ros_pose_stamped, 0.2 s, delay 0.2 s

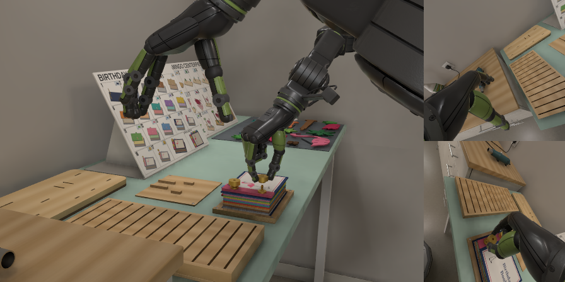R 400 -81 63, 0 0 -100, 77 64 0, 9, tips 15 30 124, 15 63 126, 6 45 63, -10 42 56, -22 42 51. L 457 239 240, 0 0 -100, -100 0 0, 96, tips 15 12 123, 21 -106 124, 4 -106 125, -13 -107 122, -28 -104 102. Base. Camera 261 763 331, 27 -93 -23, -96 -29 2
right_pose: {position: {x: 0.4003, y: -0.0811, z: 0.0635}, orientation: {x: -0.426, y: -0.905, z: -0.002, w: 0.001}}
right_gripper: {position: 0.0090}
right_thumb: {thumb_x: 0.0151, thumb_y: 0.0298, thumb_z: 0.1242}
right_index: {index_x: 0.0153, index_y: 0.0629, index_z: 0.1255}
right_middle: {middle_x: 0.0064, middle_y: 0.0446, middle_z: 0.0625}
right_ring: {ring_x: -0.0104, ring_y: 0.0422, ring_z: 0.0561}
right_little: {little_x: -0.0220, little_y: 0.0420, little_z: 0.0513}
left_pose: {position: {x: 0.4567, y: 0.2395, z: 0.2400}, orientation: {x: 0.707, y: -0.707, z: -0.001, w: 0.001}}
left_gripper: {position: 0.0960}
left_thumb: {thumb_x: 0.0151, thumb_y: 0.0120, thumb_z: 0.1231}
left_index: {index_x: 0.0211, index_y: -0.1056, index_z: 0.1242}
left_middle: {middle_x: 0.0040, middle_y: -0.1062, middle_z: 0.1253}
left_ring: {ring_x: -0.0125, ring_y: -0.1069, ring_z: 0.1215}
left_little: {little_x: -0.0281, little_y: -0.1044, little_z: 0.1022}
base: {forward: 0.0000, left: 0.0000, turn_left: 0.000}

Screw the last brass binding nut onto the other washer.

right_pose: {position: {x: 0.3996, y: -0.0816, z: 0.0549}, orientation: {x: -0.426, y: -0.905, z: -0.002, w: 0.002}}
right_gripper: {position: 0.0000}
right_thumb: {thumb_x: 0.0162, thumb_y: 0.0413, thumb_z: 0.1209}
right_index: {index_x: 0.0174, index_y: 0.0514, index_z: 0.1217}
right_middle: {middle_x: 0.0063, middle_y: 0.0446, middle_z: 0.0624}
right_ring: {ring_x: -0.0106, ring_y: 0.0424, ring_z: 0.0559}
right_little: {little_x: -0.0214, little_y: 0.0415, little_z: 0.0516}
left_pose: {position: {x: 0.4569, y: 0.2395, z: 0.2399}, orientation: {x: 0.707, y: -0.707, z: -0.001, w: 0.001}}
base: {forward: 0.0000, left: -0.0001, turn_left: 0.000}
